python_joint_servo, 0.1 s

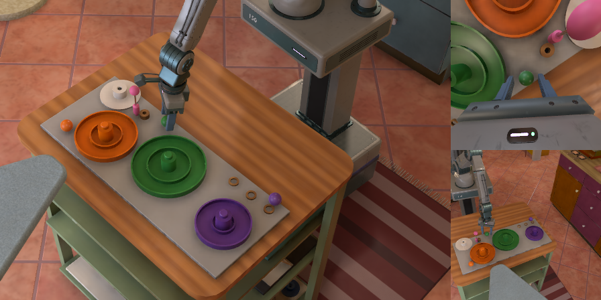R joints -14 44 -8 106 -1 23 36, 600 35 42, 13 -5 -99, -44 -90 -1, 51. Torso joints 528. Camera 1393 1147 1577, -43 -47 -77, -76 65 3
arm.servo_j([-0.242, 0.765, -0.131, 1.847, -0.018, 0.405, 0.629])
arm.gripper.move(0.051)
torso.move(0.528)

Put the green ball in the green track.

arm.servo_j([-0.242, 0.784, -0.131, 1.843, -0.015, 0.388, 0.628])
